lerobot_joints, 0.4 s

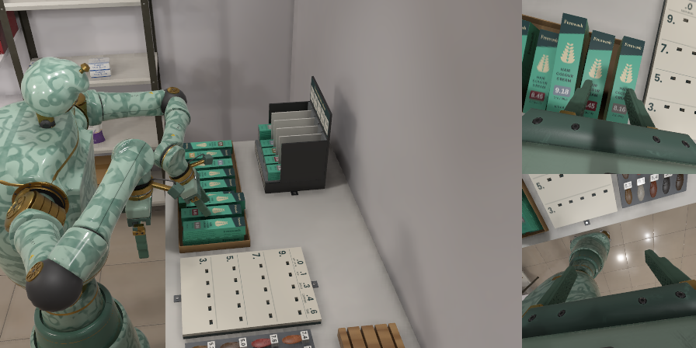R joints 137 69 -94 132 -105 132 -161, 301 -281 306, 0 0 -100, 0 -100 0, 110. L joints 89 23 -93 121 93 -114 135, 443 51 101, 44 2 -90, 1 -100 -1, 54. Torso joints 331. Base. Camera 439 -1199 1140, 11 80 -60, 99 -13 1
{"right_j1.pos": 136.8, "right_j2.pos": 69.3, "right_j3.pos": -93.7, "right_j4.pos": 132.4, "right_j5.pos": -104.8, "right_j6.pos": 132.2, "right_j7.pos": -161.4, "right_grip.pos": 100, "left_j1.pos": 89.2, "left_j2.pos": 23.2, "left_j3.pos": -92.5, "left_j4.pos": 120.5, "left_j5.pos": 92.6, "left_j6.pos": -114.1, "left_j7.pos": 135.5, "left_grip.pos": 49, "t1.pos": 331.3, "forward.pos": 0.0, "left.pos": 0.0, "turn_left.pos": 0.0}

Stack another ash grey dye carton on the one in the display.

{"right_j1.pos": 136.8, "right_j2.pos": 69.3, "right_j3.pos": -93.6, "right_j4.pos": 132.4, "right_j5.pos": -104.8, "right_j6.pos": 132.1, "right_j7.pos": -161.4, "right_grip.pos": 100, "left_j1.pos": 91.9, "left_j2.pos": 16.3, "left_j3.pos": -94.8, "left_j4.pos": 121.0, "left_j5.pos": 97.3, "left_j6.pos": -116.5, "left_j7.pos": 144.2, "left_grip.pos": 49, "t1.pos": 331.3, "forward.pos": -0.1, "left.pos": 0.0, "turn_left.pos": 0.0}
